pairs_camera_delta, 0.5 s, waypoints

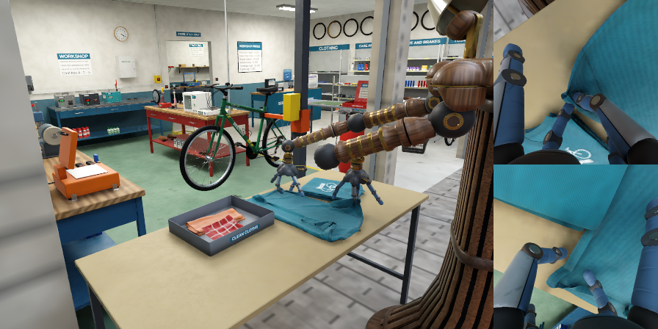R 249 162 2081, -1 96 27, -83 15 -53, 52, tips 0 -35 179, 146 0 158, 0 36 179, -146 0 157. L 584 189 1778, 8 94 33, -48 33 -82, 0, tips 0 6 179, 129 0 171, 0 -14 181, -116 0 177. Base. Camera 789, -3 -96 -29

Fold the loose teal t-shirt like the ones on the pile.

R: position x=-3 y=+1 z=-2 rotation rx=-0.1 ry=+0.0 rz=+0.0 grip=-13 thumb thumb_x=+0 thumb_y=+8 thumb_z=+0 index index_x=+0 index_y=+0 index_z=+0 middle middle_x=+0 middle_y=-7 middle_z=+0 ring ring_x=+0 ring_y=+0 ring_z=+0 | L: position x=+0 y=+0 z=+0 grip=-1 thumb thumb_x=+0 thumb_y=-31 thumb_z=-23 index index_x=+0 index_y=+0 index_z=-1 middle middle_x=+0 middle_y=+47 middle_z=-38 ring ring_x=+0 ring_y=+0 ring_z=+0 | base forward=+0 left=+0 turn_left=+0.0
